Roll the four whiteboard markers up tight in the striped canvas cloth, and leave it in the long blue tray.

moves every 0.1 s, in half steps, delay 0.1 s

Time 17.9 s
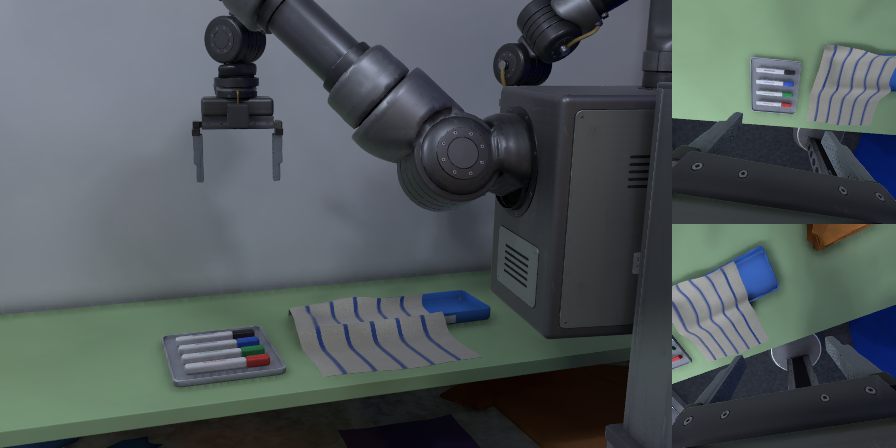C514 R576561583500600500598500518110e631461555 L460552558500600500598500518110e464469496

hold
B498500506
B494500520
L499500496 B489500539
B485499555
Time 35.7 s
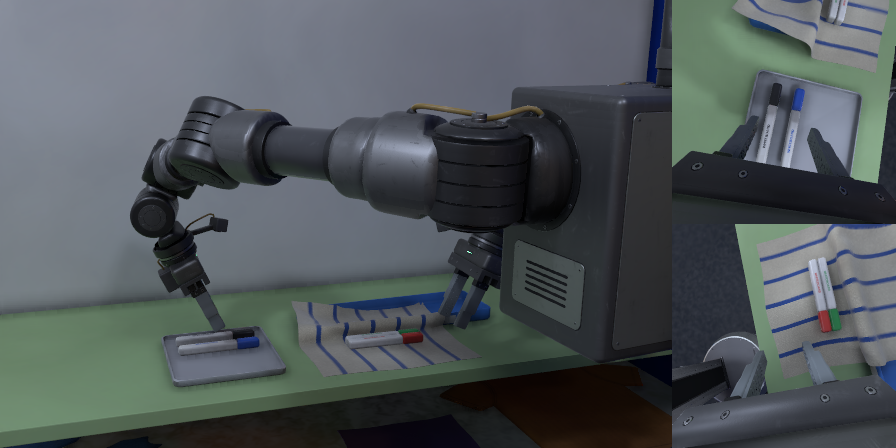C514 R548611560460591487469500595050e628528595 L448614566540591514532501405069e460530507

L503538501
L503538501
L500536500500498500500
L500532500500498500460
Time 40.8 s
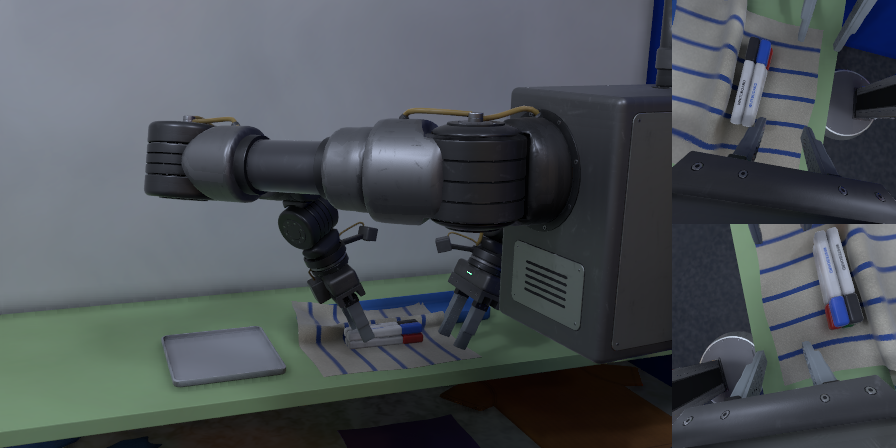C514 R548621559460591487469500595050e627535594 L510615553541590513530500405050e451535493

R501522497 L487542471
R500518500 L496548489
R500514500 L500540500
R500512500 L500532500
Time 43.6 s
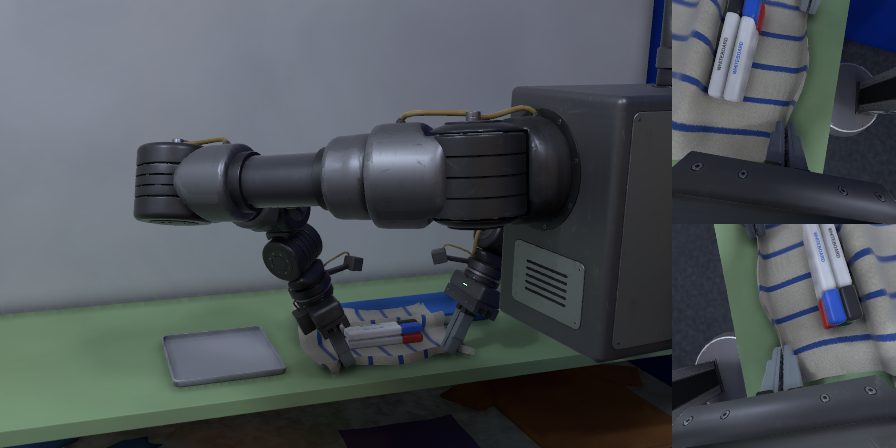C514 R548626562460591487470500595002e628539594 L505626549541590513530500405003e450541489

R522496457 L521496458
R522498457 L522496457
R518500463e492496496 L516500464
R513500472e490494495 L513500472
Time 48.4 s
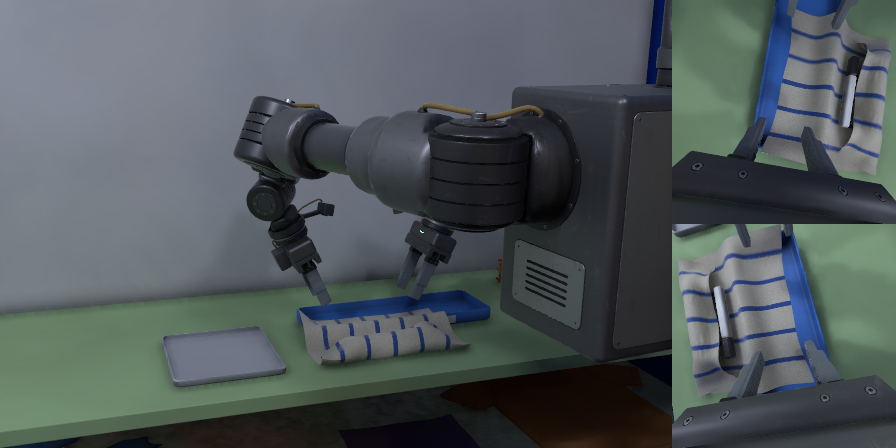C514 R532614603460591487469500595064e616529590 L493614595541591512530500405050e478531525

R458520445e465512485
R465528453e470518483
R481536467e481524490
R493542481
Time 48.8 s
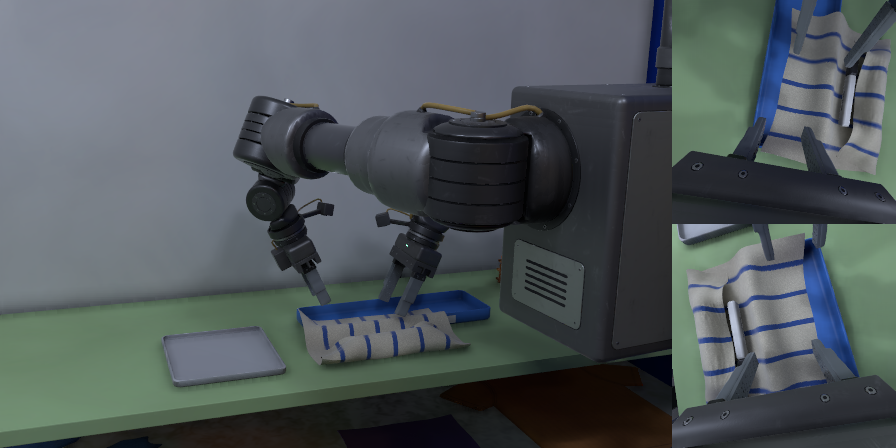C514 R525619593460591487469500595075e610532587 L493613595541591512530500405050e478531525

R502540493
R503528497500500500507
R502514495
R504504492500500500513
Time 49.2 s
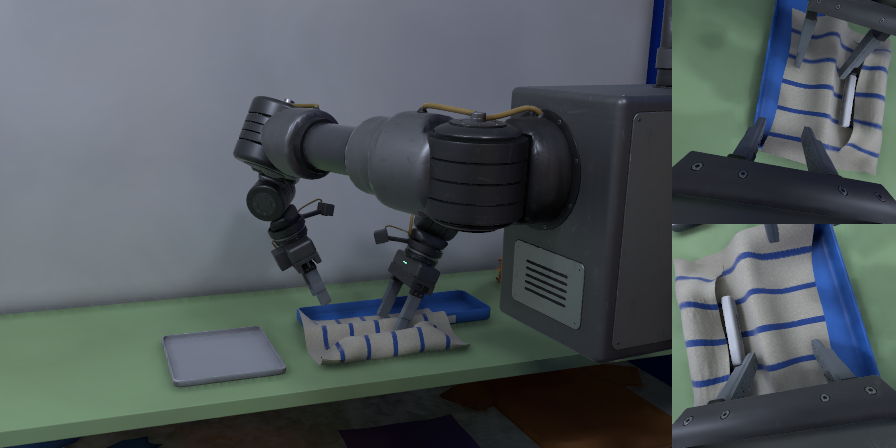C514 R524625592460591487469500595076e608537586 L493613595541591512530500405050e478531525

R504504492
R504504492498500501506
R504504492
R504504492497500499504
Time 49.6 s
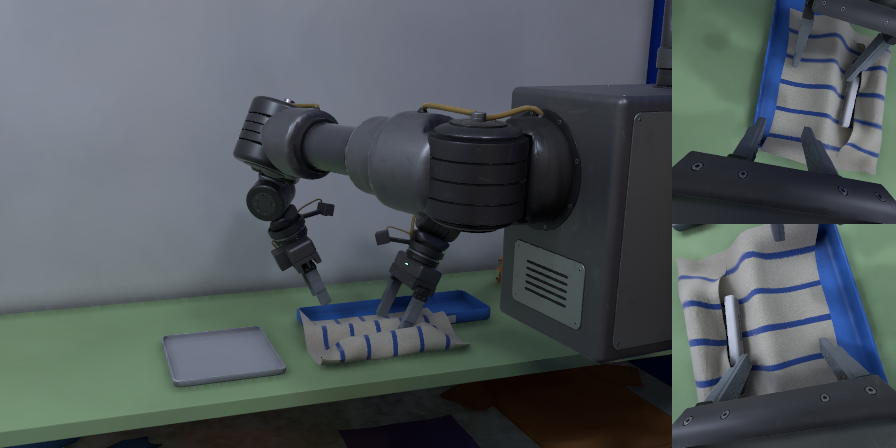C514 R525625590459591488469499595094e609537586 L493613595541591512530500405050e478531525

R503504490
R504504492
R504504494499500498500
R503502497499500498492
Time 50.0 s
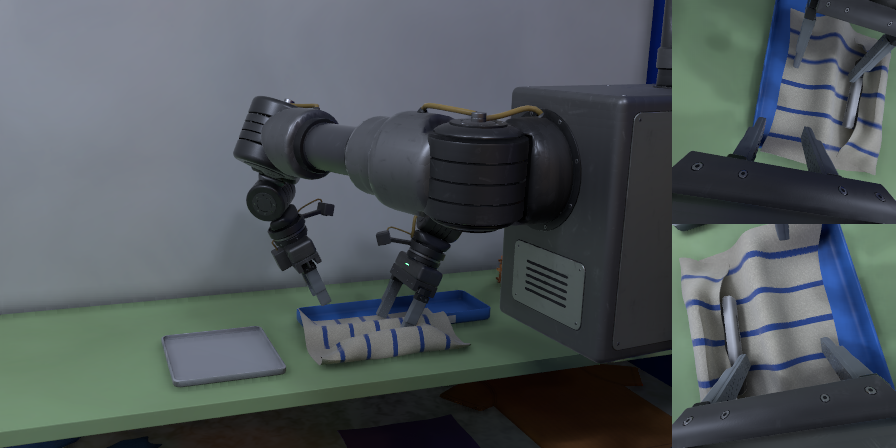C514 R525625589459591488470499595098e610537587 L493613595541591512530500405050e478531525

R500494500
R498480507497500499490
R499462515498500501490
R502450523498500501480
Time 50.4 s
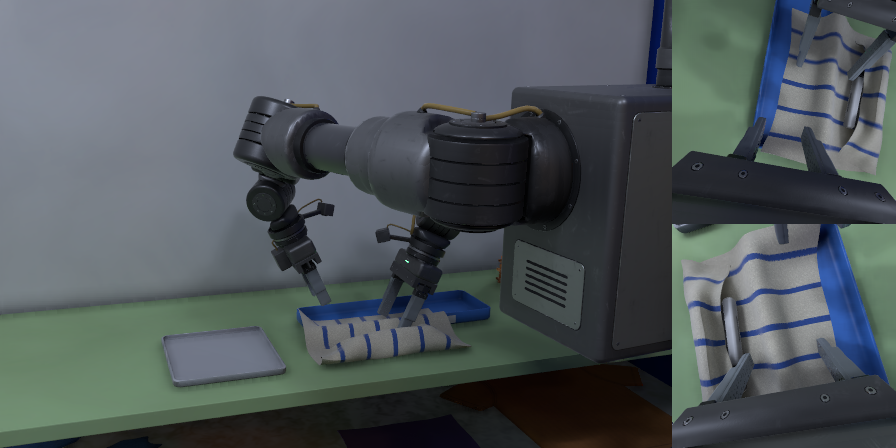C514 R525624590460591488470500595088e610536587 L493614595541591512530500405050e478531525

R517456539500500500500
R529470553500500500485
R538482563
R538486563500500500494
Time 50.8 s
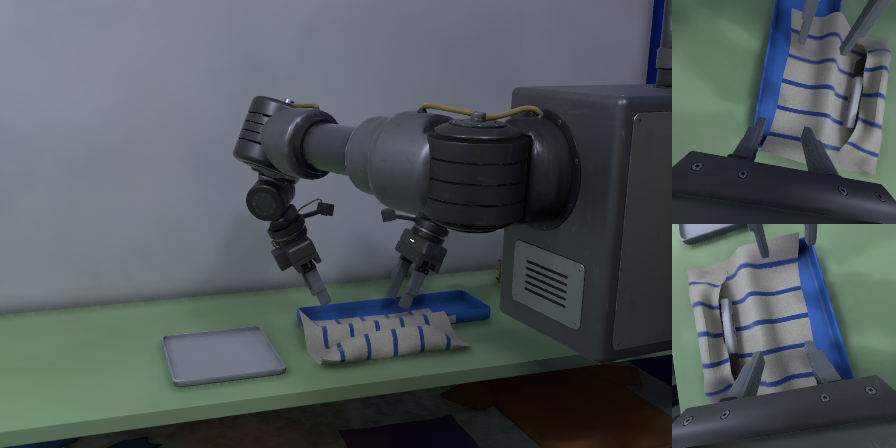C514 R528616598460591487470500595057e612531588 L493613595541591512530500405050e478531525

R535488553e519484506
R526490540
R515494522
hold
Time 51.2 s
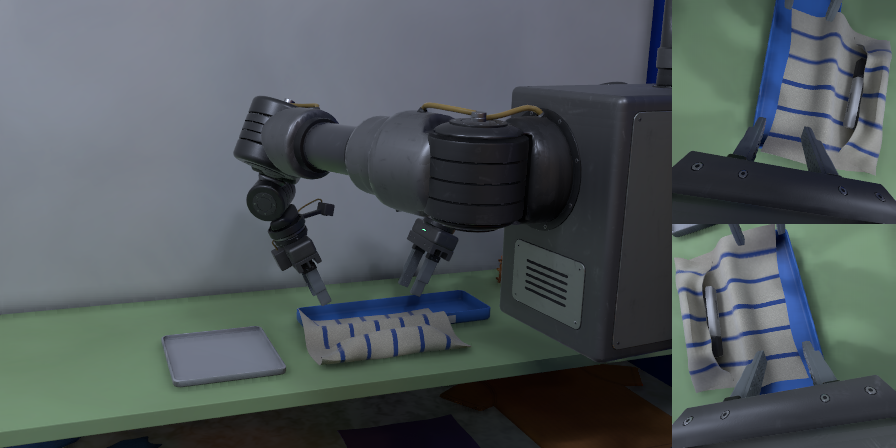C514 R534613608460591487470500595051e616528590 L493613595541591512530500405050e478531525

hold
hold
R500514500 L500514500
R501530502 L500528500
R499544503 L500542500
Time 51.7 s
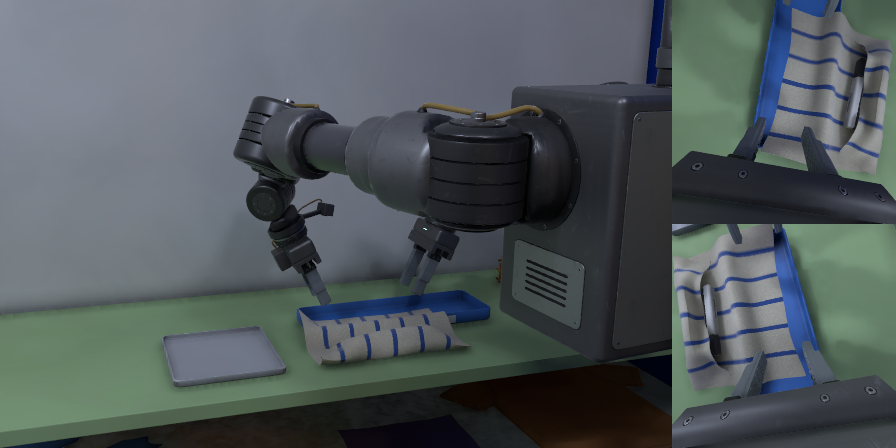C514 R535614608460591487470500595051e617529590 L493614595541591513530500405050e478531526

R498546505 L500544500
R499540503 L500540500
R500528500 L500528500
R500520500 L502520499
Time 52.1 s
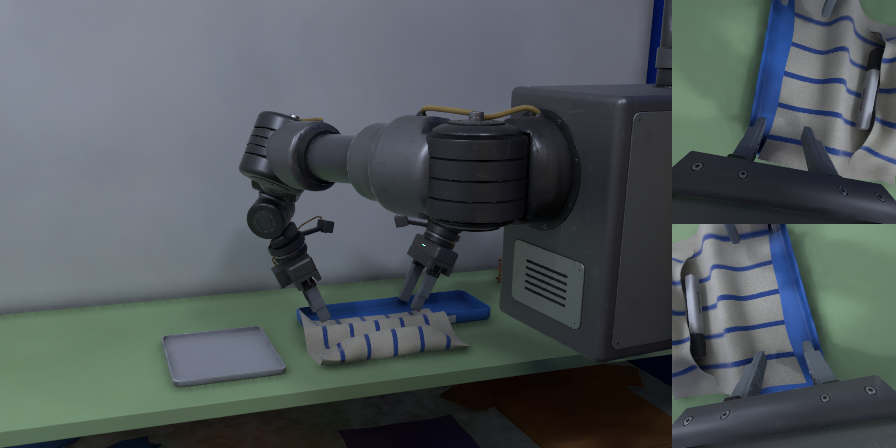C514 R535623609460591487470500595051e615535589 L493622595541590512530499405050e480537527

R500518500500500500490 L501516497500500500491
R500512496 L500510496
R504506492500500500481 L501508491500500500481
R505506490 L503508490
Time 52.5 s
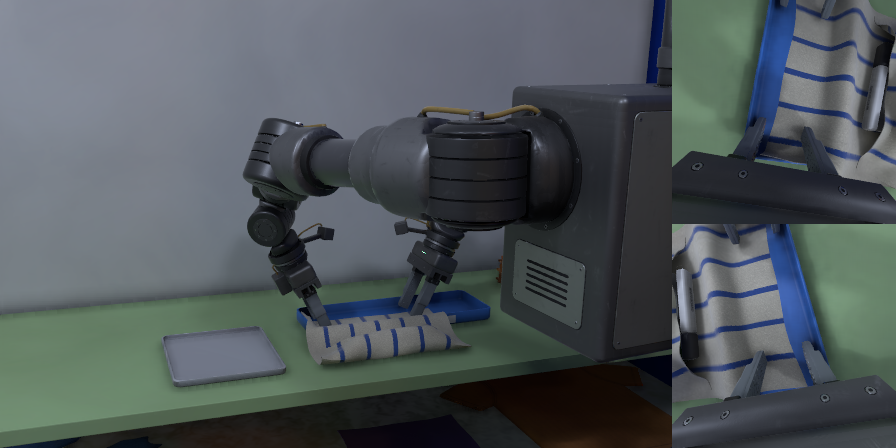C514 R535625609460591487470500595051e614537589 L493625595541590512530500405050e481539527

R504506492502500499490 L503508490501500502490
R503506490 L503508490500500500490
R504506492499500498490 L502508489500500500490
R503506490 L502508489500500500490
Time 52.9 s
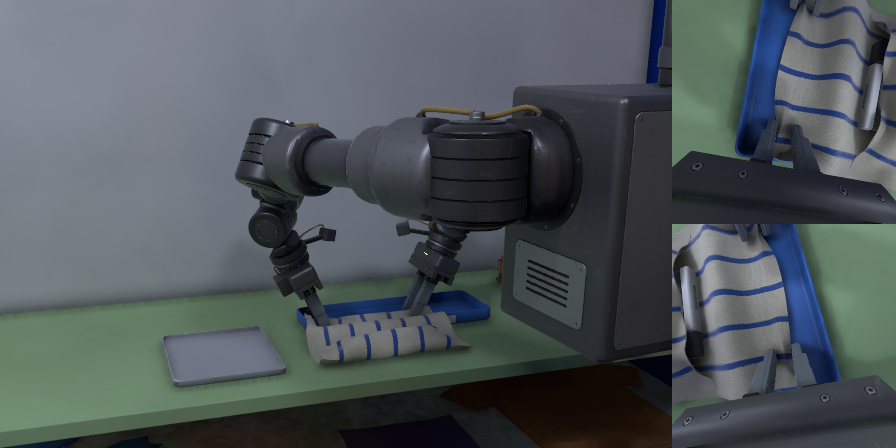C514 R535625607459591487470500595022e616537590 L494625593541591513530500405021e478538525

R504506492500500500494 L502508489500500500492
R504506488500500500494 L502508489500498500494
R507506489 L504508488
R505506490499500498495 L503508490498500501500
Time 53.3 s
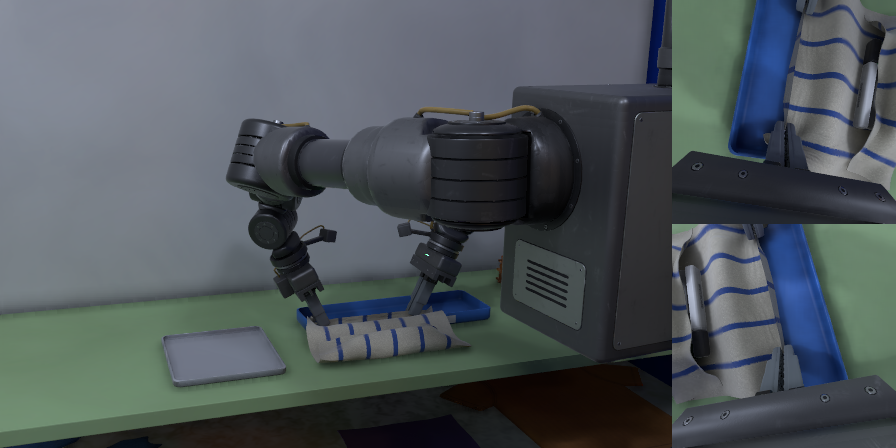C514 R536625605459590487470500595004e617537590 L494625590541590513530500405003e475538522

hold
hold
hold
R500486496502500499500 L500488494501500502500
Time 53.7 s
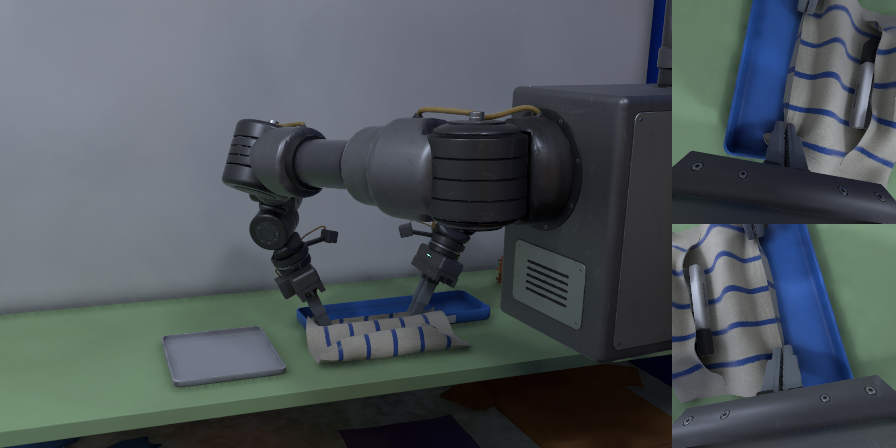C514 R536625604460591487470500595002e618537591 L495625590541590513530500405003e474538522

R502466493 L501468491503500501500
R502442489504500500500e521454509 L502446489504500500500e471456473
R507434485505500502500e523448511 L503436484505500502500e467454470
R509434473507500502500 L507436474505500502500e464460460
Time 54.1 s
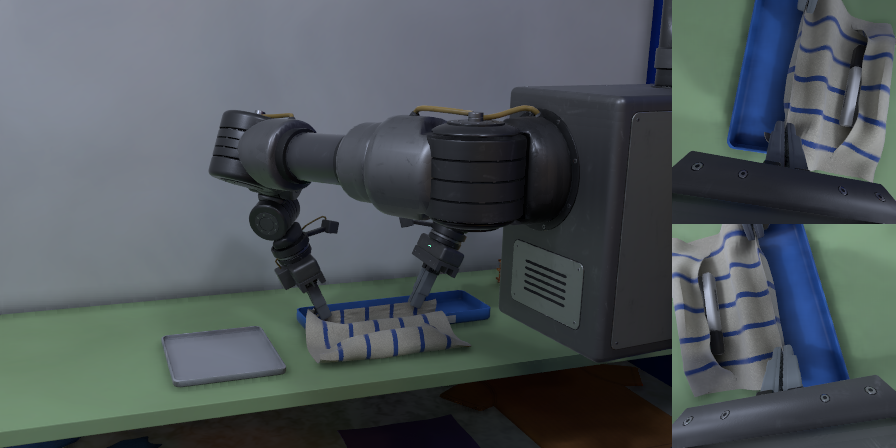C514 R537618602459591489470498595002e620532592 L495618588540590515530502405002e470534518

R513444465507500502500 L511446466507500502500e458470452
R514448458507500502500 L512452459507500502500
R514454452507500502500 L513456455507500502500
R516464445507500502500 L516464447507500502500
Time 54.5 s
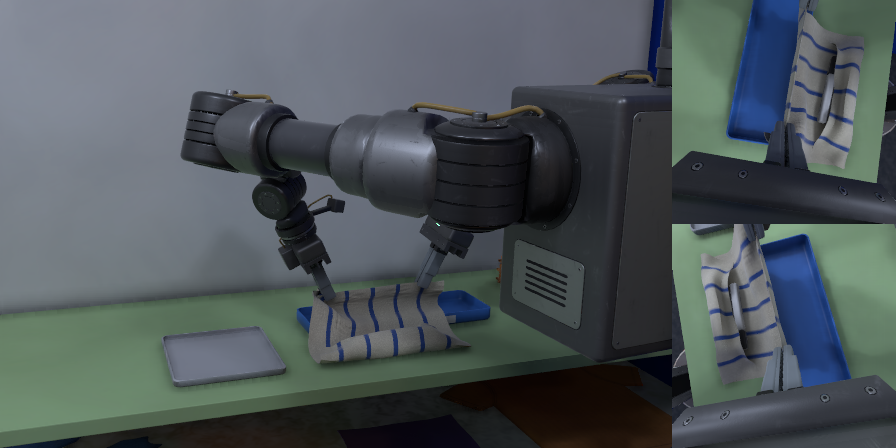C514 R539607595458591494470493595002e626523594 L497608581538590519530507405002e462527509

R519472442507500502500 L517474442507500502500
R520480439505500502500 L518482440507500502500
R519486437505498502500e511482500 L518486440505500502500
R521496437505498502500 L519496437505500502500
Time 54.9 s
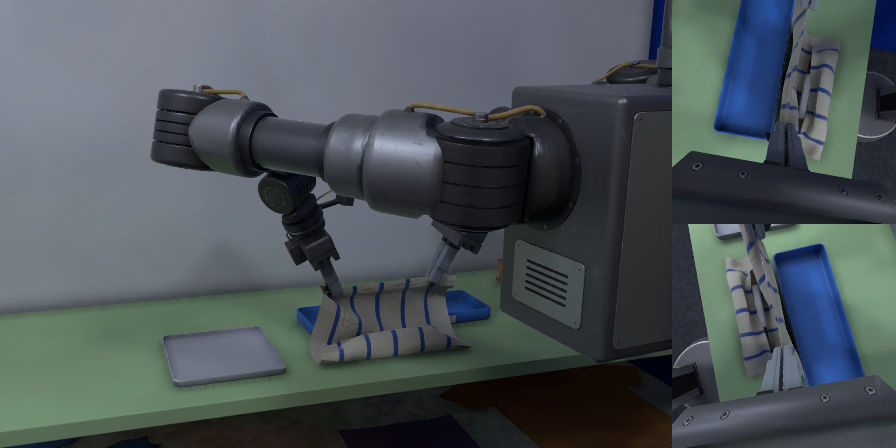C514 R543601584456590498470488595002e630519594 L500603570537590524530513406002e454525498

R520506435507500502500 L520504439504502500500
R521514437 L520514439504502500500
R519520437506500500500 L518520440505500502500
R517528442507500502500 L515528443507500502500
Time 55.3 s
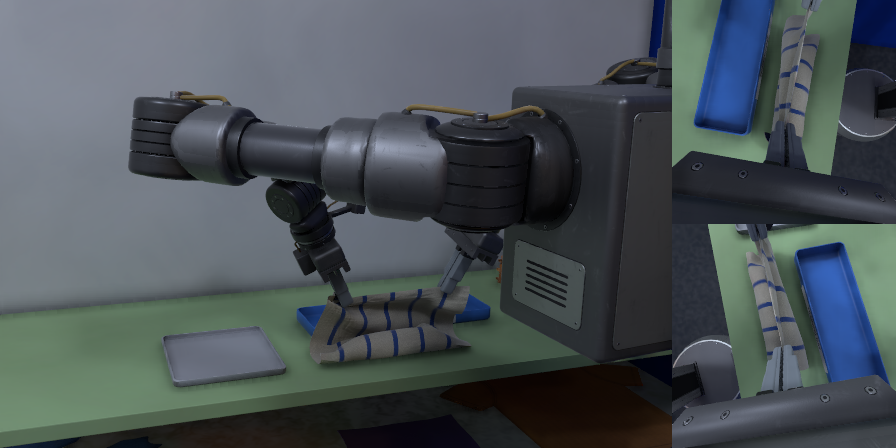C514 R546602573455590501470484594002e630517594 L504603559536589527530516406002e449527489

R516536447507500502500e474516495 L515534449507500502500e484520463
R515540454507500502500 L514538456507500502500e489522470
R512540463507500502500 L512538463507500502500e493524477
R510542471 L508538471
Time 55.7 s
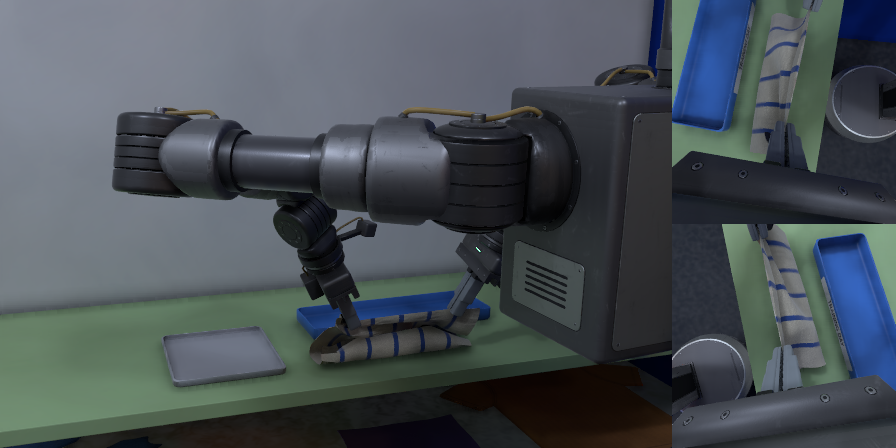C514 R550610561454589506471479593002e625521593 L507611548534588532530522407002e446531481

R507540478503500501500 L506538481503500501500
R506544487503498501500 L504542492
R502542499 L499540503
R499540509 L497538510502500499500
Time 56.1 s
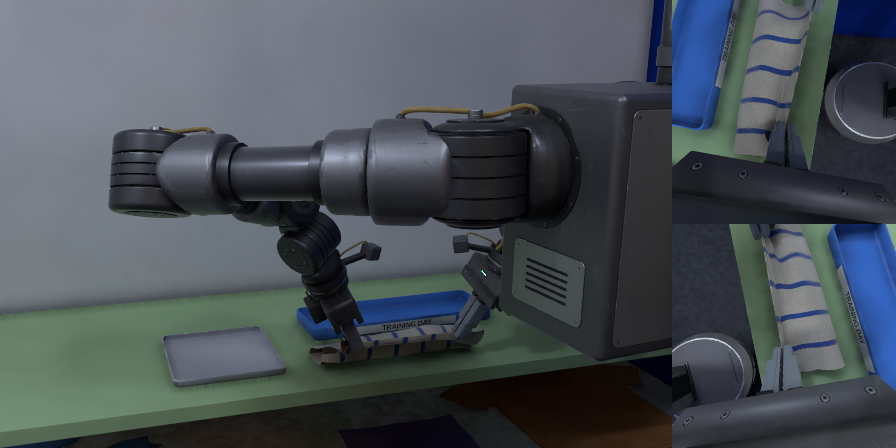C514 R551617557454588508470477593002e622528593 L508617545534588533530523407002e446536479

R498536511 L497534510
R498522507 L498520507
L499508503
hold
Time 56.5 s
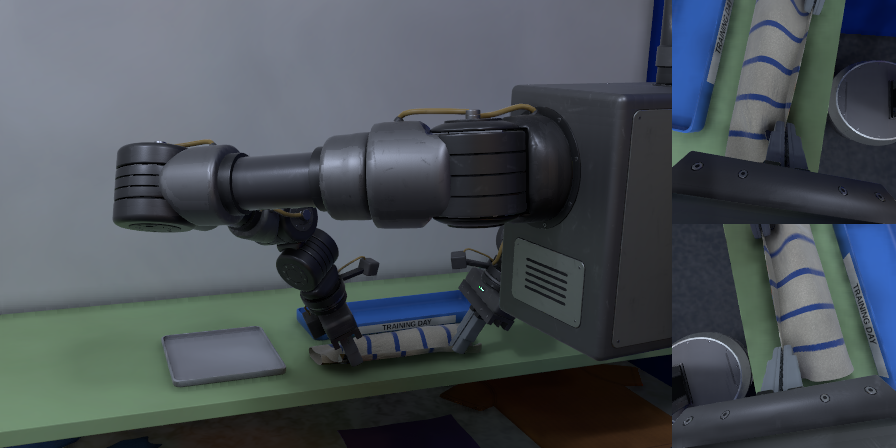C514 R550624559453588508470476592002e623535593 L508624547534588534530524408002e446541479

hold
hold
R502500495500500500514 L500498496500500500514
R503498490500500500522 L503496490500500500520
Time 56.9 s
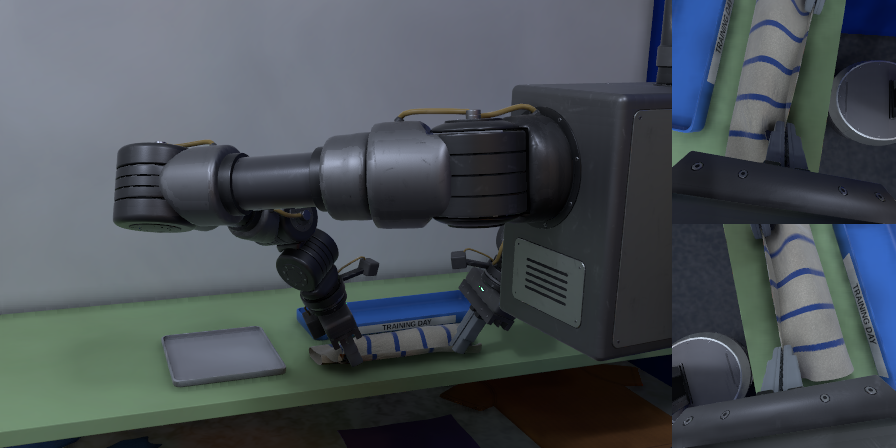C514 R550624559453588508470476592002e623535593 L508624547534588534530524408002e446541479

R504482488 L502484489498500501500
R504462494497502499513 L504468494496500500524
R512446504493500498500e514448508 L511460507492500501500
R525442516490500497505 L518464519489500504517e515462550
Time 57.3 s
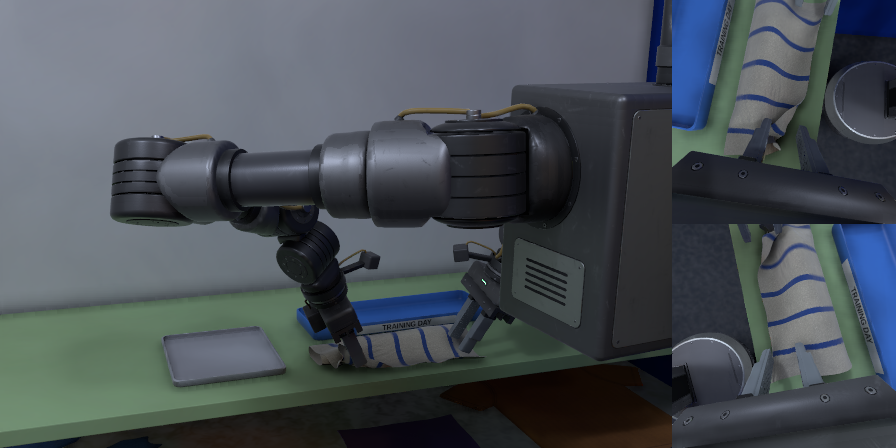C514 R551619557454588507471477593032e623532593 L508620545534588532530522407036e446539479

R546440532488500496500 L530472534484500508500
R565442548485500495506 L536480544482498509521
R574444555483500496500 L542488550480498510500
R575444557483500496505 L543494552479498512520
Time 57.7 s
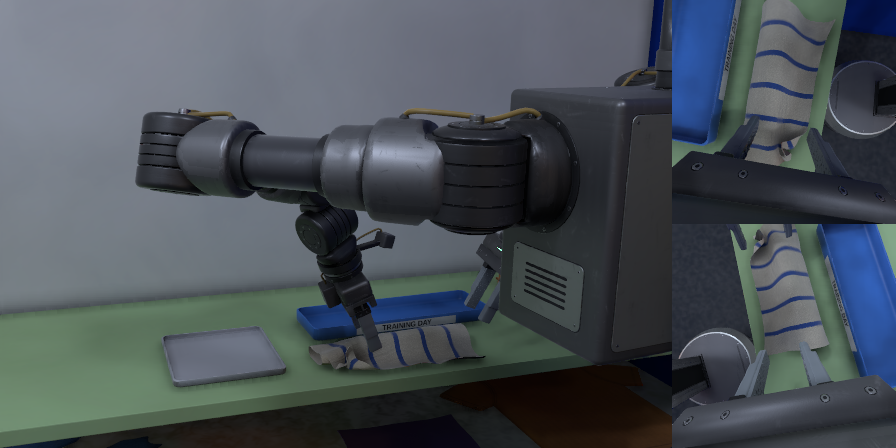C514 R559609563456590501470485594043e635522596 L513615551531592524529515406067e451532492

R572446554483500496500e610460502 L541496553479498512500
R568448551485500495500 L540498551481498511511
R555458539488500496500 L533498543485500510500
R538470528492500496500 L527498533488500509500
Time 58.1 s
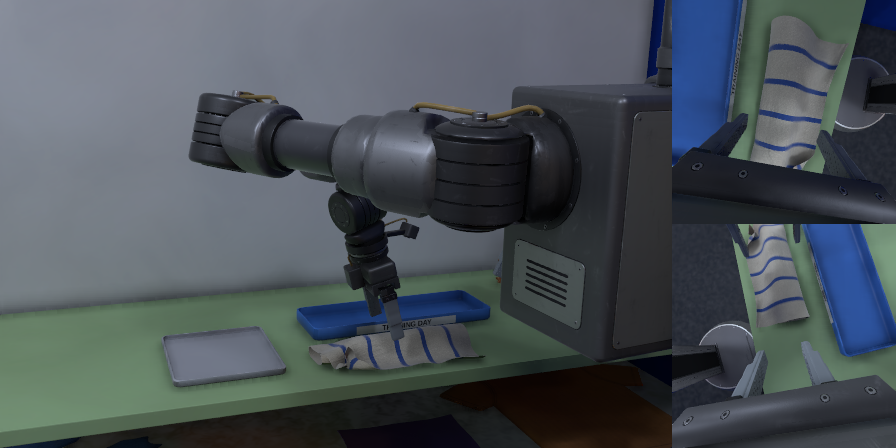C514 R575597575459591490470497595048e657514597 L522614562523597510530503405096e464528512

R518484515 L513498518
R506494504499500498503
hold
hold
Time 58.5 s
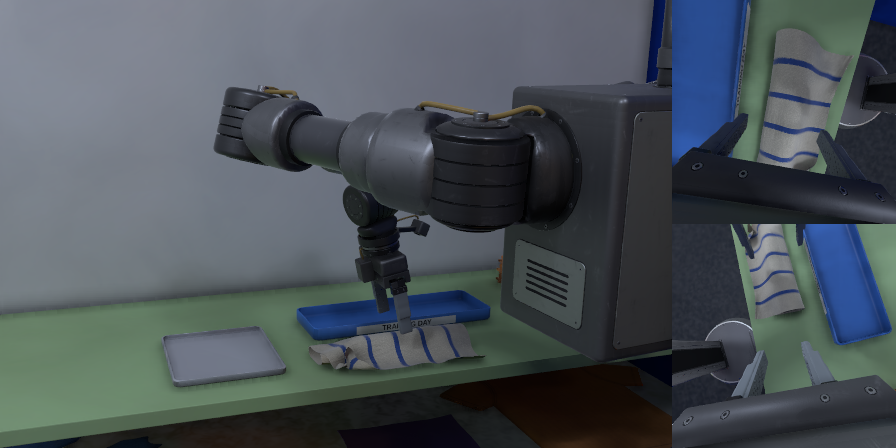C514 R579594578460591487470500595048e664512596 L525614566520598506530500405096e471526519

R500500500
hold
hold
hold
